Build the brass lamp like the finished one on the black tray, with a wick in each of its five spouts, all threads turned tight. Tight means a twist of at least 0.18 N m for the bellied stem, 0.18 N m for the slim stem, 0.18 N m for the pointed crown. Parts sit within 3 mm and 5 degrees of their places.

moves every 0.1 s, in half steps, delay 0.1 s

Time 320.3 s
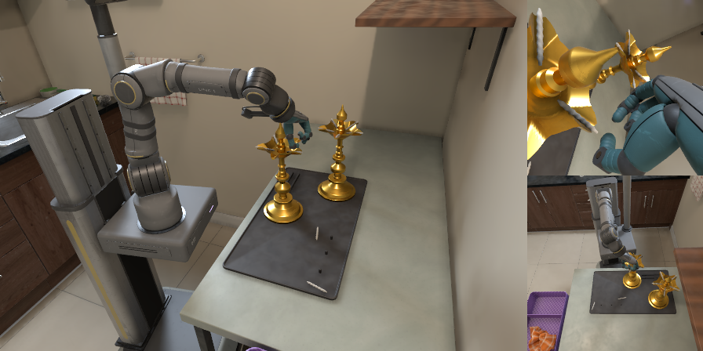C532 R521601436517597485569499572008t514524590i515554592m505536562e422558442

R518550369509526508500
R519588383509530508500
R517620417512536508500
R514644456512540508500
R515654490512546508500
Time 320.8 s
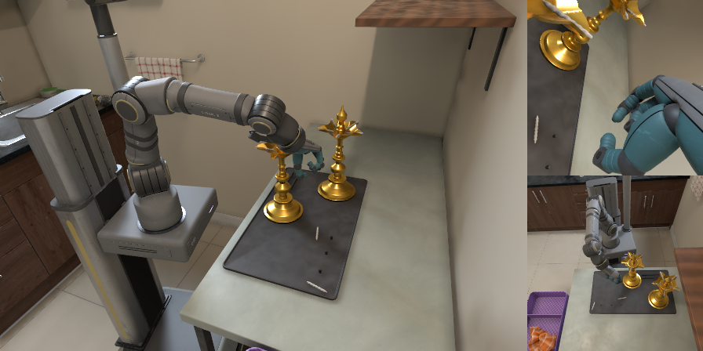C532 R524613414509599489581499559008t514524590i515554592m506536562e427562429

R516656515512550508500
R519646529511550505500
R522630535513546504500
R522606529510538504500
R516584521507528501500
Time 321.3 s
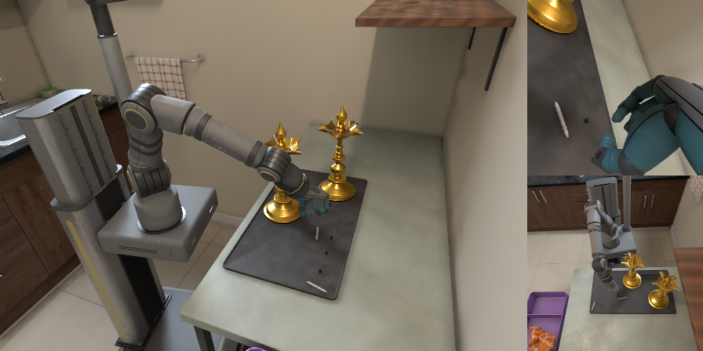C532 R527644416501600496596500528008t514524590i515554592m506536562e433565425

R510558510504518501500
R504532504
hold
hold
hold
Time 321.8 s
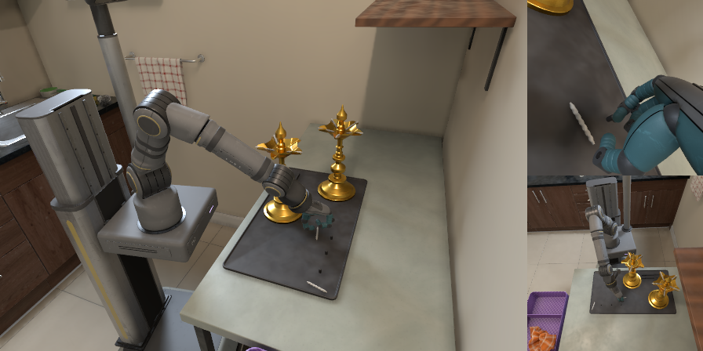C532 R529656419500600500599500515008t514524590i515554592m506536562e438568424

R500520500
R501540501
R500552503
R501548501
R500530500
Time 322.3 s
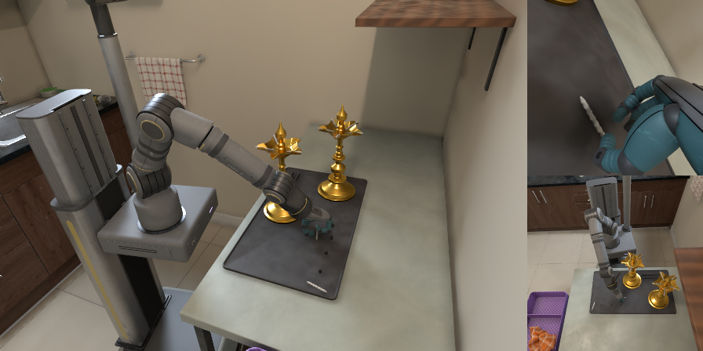C532 R529663419500600500599500515008t514524590i515554592m506536562e441570422

hold
R500504500
hold
Ri499500500
hold
Rt500505500i500495500
hold
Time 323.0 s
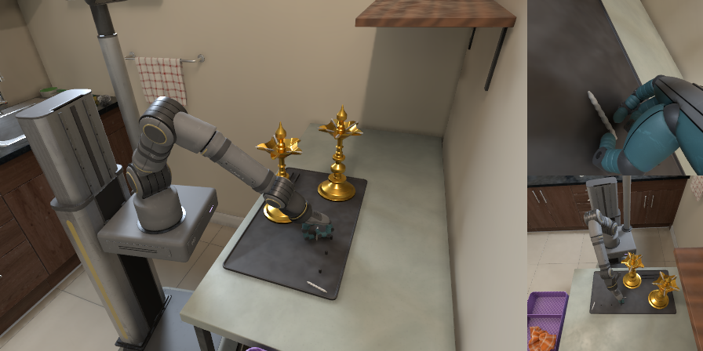C532 R529665419500600500599500515008t514524590i515554591m506536562e442571421

hold
Ri500495500
Ri500495500
Rt500502500
Rt500503500i500496500
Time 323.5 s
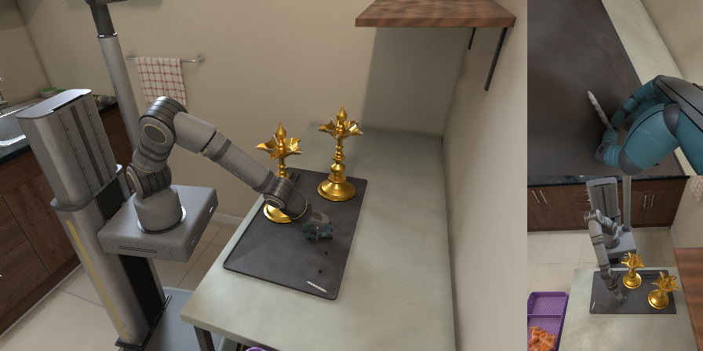C532 R529665419500600500599500515000t514530590i515547591m506536562e442571421

Rt500503500i500496500
Rt500504500
Rt500501499i500499499
Rt501503498i501497498m500500498
Rt501503497m500500497
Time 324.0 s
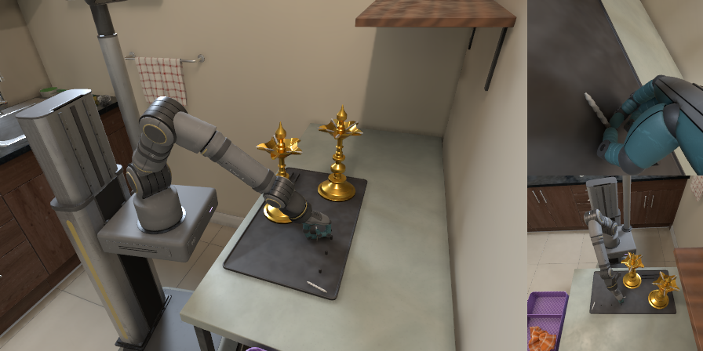C532 R529665419500600500599500515000t514531591i516545592m506536562e442571421

R500492500t501504498i501495498
R500478500m500500497
R501454496499500499500m500500497
R504430490497502497500t500505498
R509404473494500497500m500500497
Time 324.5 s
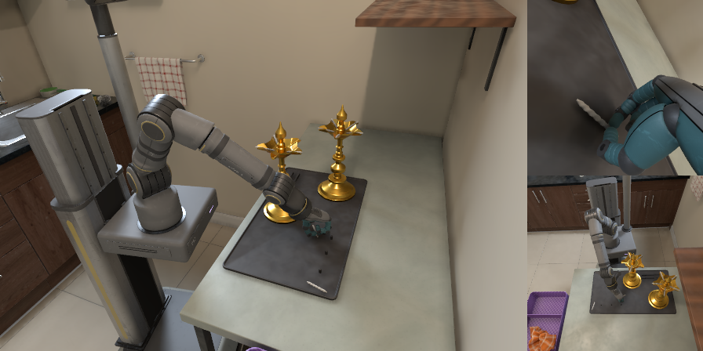C532 R529661419500600499599500515000t515531590i516544591m506537558e440570422

R515384454491498497500
R515368440489496498500
R508354439487496499500t501504498m500500498
R492344459486500498500
R474340490484508499500
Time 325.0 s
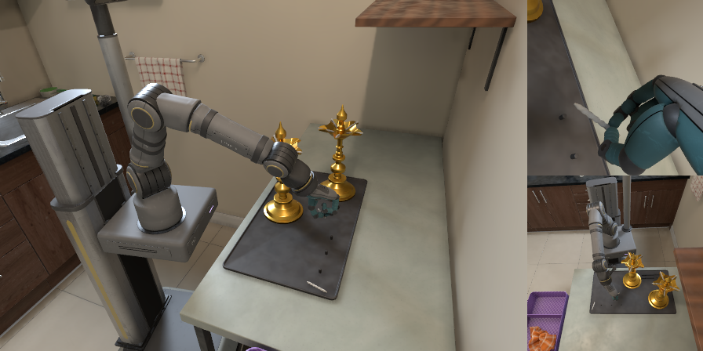C532 R531631408502600491599499516000t514532590i516545592m506537554e433564429

R456344524484522499500m500501498
R440354553484534499500
R425376575484546499500
R411402595486554500500
R404438602486558500500e409500615
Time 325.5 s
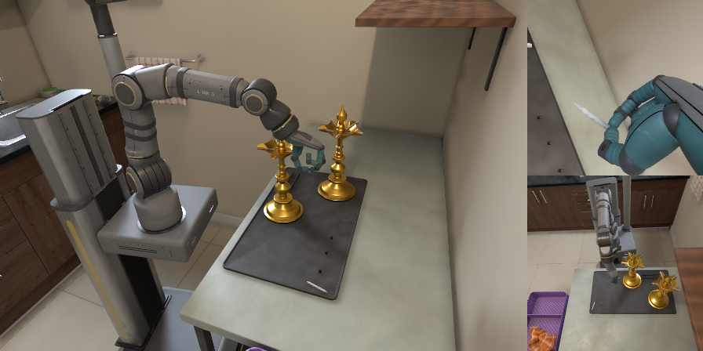C532 R519602418499598480600499492000t514532590i516545592m506538553e417558449

R407474602489554500500e417512609
R421504588490544502500e434520594
R439524569493532504500
R460526542496520504500
R480518522
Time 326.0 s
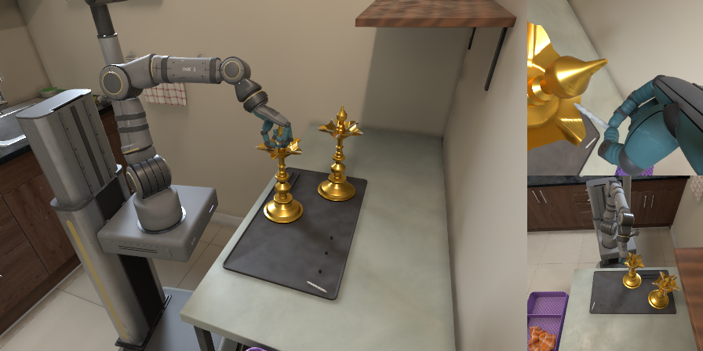C532 R502601436492596474593498463000t514532590i516545592m506538552e404561467

hold
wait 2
R503500497500500500500
hold
R500502497
R501510499501502499500
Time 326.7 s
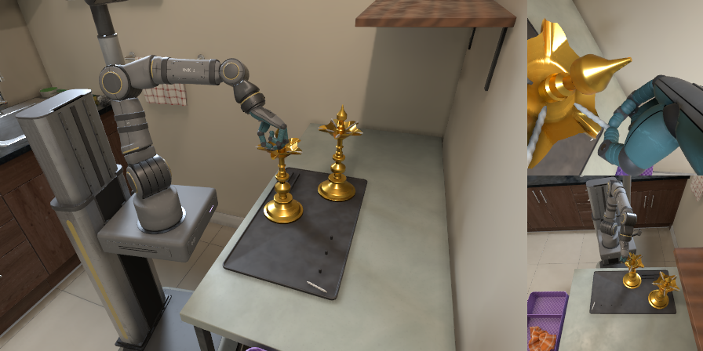C532 R501602437491596474592498461000t514532590i516545592m506538552e403561468

R503518497503504497500
R503522497504504498500
R504520496504504498500
R503512497
hold
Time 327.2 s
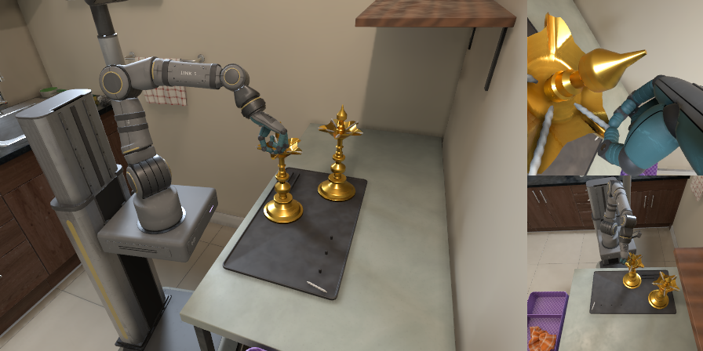C532 R502606437491597476591498459000t514532590i516545592m506538552e403561468

R501502499
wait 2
Rt501502499i500498498
Rt500500501i500499500
Rt500499500i500501500
Rt500498500i500502500
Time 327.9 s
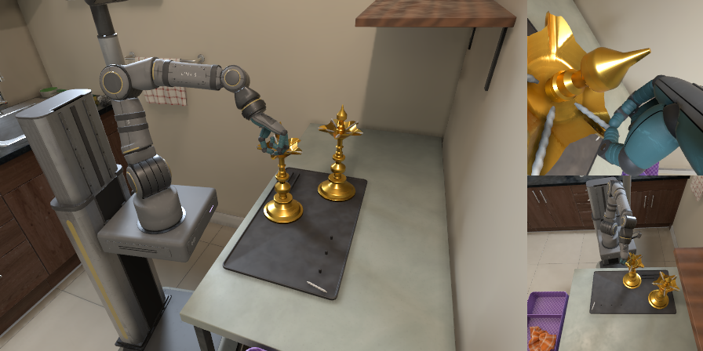C532 R502606437491597477591498459000t514532591i516545592m506538552e403561468

Rt500497500i500503500
Rt500496500i500505500m500500501
Rt500495500i499507500m500499505
Rt500497500
Rm500500505
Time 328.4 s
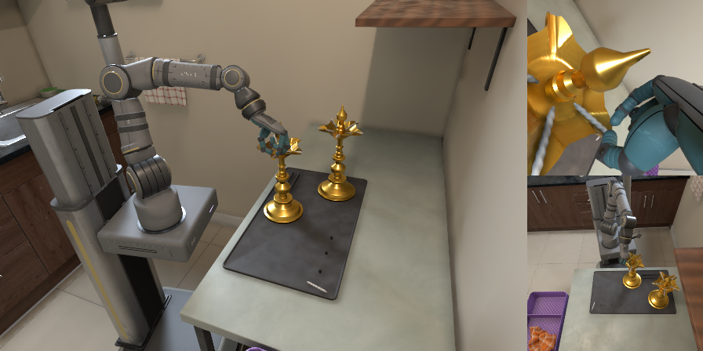C532 R502606437491597477591498459005t514527590i515551592m506537555e403561468

Rm500500505
Rm500500505
R501498499
R500488497
R501472496500496500500
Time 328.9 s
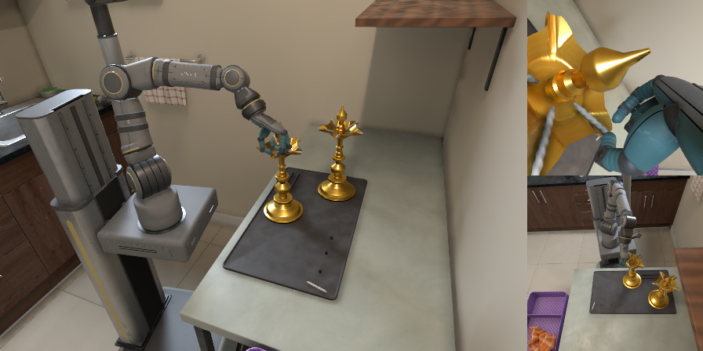C532 R502606437491597477591498459007t514526590i515553592m506537562e403561468

R502456477503490500500
R508446447506482503500
R514452409509474503500
R520470376511466505500
R528506362513458507500
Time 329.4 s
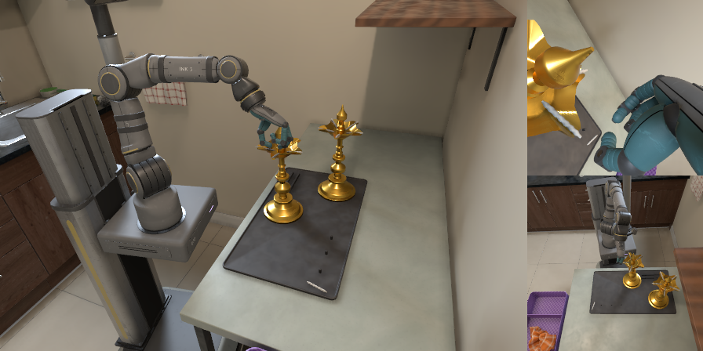C532 R503598430493597478594500467007t514526590i515553592m506537562e405560463

R532552363514452508500
R535592377514444508500
R536620394513436509500
R535632407512428511500
R535640415510422512500
